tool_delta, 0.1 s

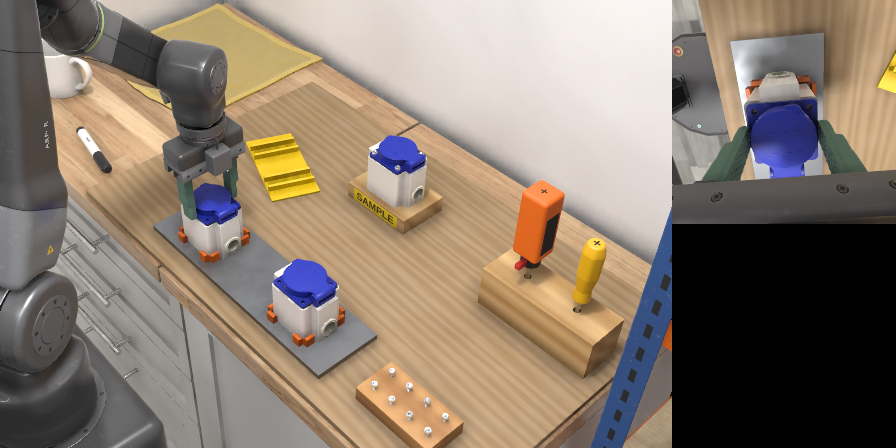R -180 889 1041, 1 100 0, 74 -1 67, 64. Base. Camera 991, 1 67 74, 100 -1 0

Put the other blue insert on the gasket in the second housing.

R500500501500500500516 B500500500
